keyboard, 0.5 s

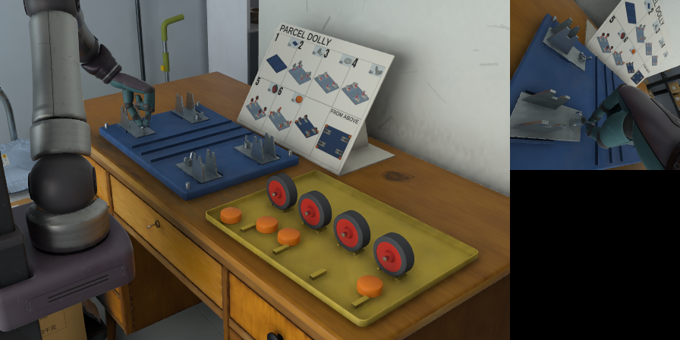R -284 599 1494, 14 96 -23, 96 -8 26, 0, tips 16 38 124, 17 52 126, 6 45 62, -10 43 56, -22 42 51. Base. Camera 661, 0 44 90, 100 0 0

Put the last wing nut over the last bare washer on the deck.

> a1 f3 s3 i3
